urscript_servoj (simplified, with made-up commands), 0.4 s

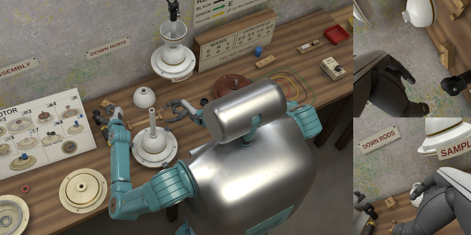R joints 34 27 -75 104 -27 -44 147, 458 36 1020, 32 85 -42, 94 -35 1, 34, tips 15 13 125, 15 79 125, 6 43 74. L joints 19 26 -25 90 0 -28 -42, 601 271 998, 77 48 -42, -53 85 0, 27, tips 15 -18 125, 15 -76 125, 7 -43 74. Torso joints 455. Base. Camera -373 444 2452, 47 -26 -84, -46 -89 1
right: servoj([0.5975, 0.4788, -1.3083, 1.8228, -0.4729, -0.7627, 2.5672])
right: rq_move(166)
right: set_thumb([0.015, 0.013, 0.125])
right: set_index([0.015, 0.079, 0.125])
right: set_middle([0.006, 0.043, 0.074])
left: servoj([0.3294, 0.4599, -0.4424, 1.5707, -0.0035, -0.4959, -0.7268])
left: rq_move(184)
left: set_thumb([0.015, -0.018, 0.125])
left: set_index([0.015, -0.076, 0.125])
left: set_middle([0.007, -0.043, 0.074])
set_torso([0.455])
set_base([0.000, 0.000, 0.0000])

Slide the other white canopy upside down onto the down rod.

right: servoj([0.3282, 0.3182, -0.9109, 1.6299, -0.8679, -0.4861, 2.7884])
right: set_index([0.015, 0.080, 0.125])
right: set_middle([0.006, 0.044, 0.074])
left: servoj([0.3298, 0.4592, -0.4421, 1.5713, -0.0044, -0.4975, -0.7268])
left: set_thumb([0.016, -0.018, 0.124])
left: set_index([0.015, -0.075, 0.125])
left: set_middle([0.007, -0.044, 0.074])
set_base([0.000, 0.000, 0.0002])
